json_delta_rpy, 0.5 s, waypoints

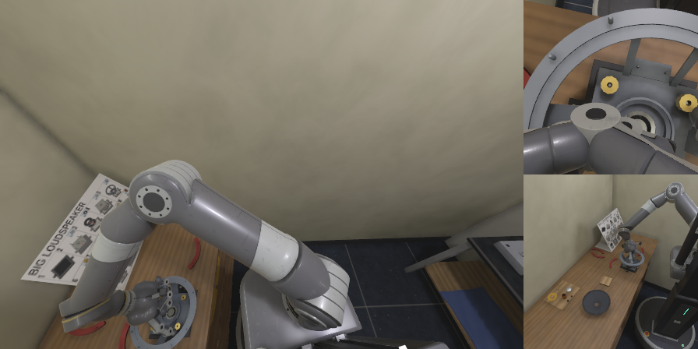R 159 441 71, 5 -39 -92, -100 -1 -5, 38, tips 0 30 123, 30 -53 60, 0 92 177, -30 -54 58. Base. Camera 16 141 865, 64 -13 -75, -20 -98 0

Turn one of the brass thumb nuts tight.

{"arm": {"position": {"x": -3.2, "y": -31.2, "z": 9.0}, "rotation": {"roll": 0.1, "pitch": -0.2, "yaw": -0.4}, "grip": 0.18, "thumb": {"thumb_x": 0.0, "thumb_y": -1.0, "thumb_z": -2.5}, "index": {"index_x": 0.0, "index_y": 0.6, "index_z": -1.1}, "middle": {"middle_x": 0.0, "middle_y": -9.7, "middle_z": 1.8}, "ring": {"ring_x": 0.0, "ring_y": 0.3, "ring_z": -1.4}}, "base": {"forward": 0.5, "left": 0.0, "turn_left": 0.0}}
